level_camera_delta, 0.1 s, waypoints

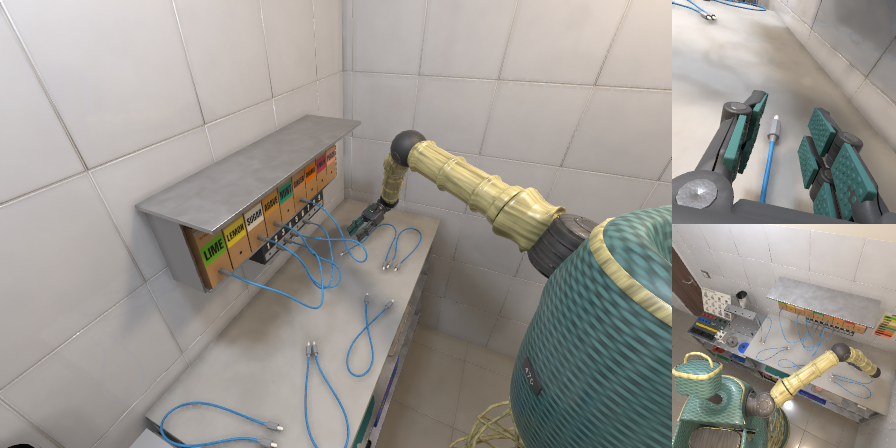R 68 836 1127, -70 36 -62, -66 1 75, 42. Base. Camera 919, -1 57 82, 100 2 0

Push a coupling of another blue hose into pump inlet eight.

R495513498501497500500 B500500500
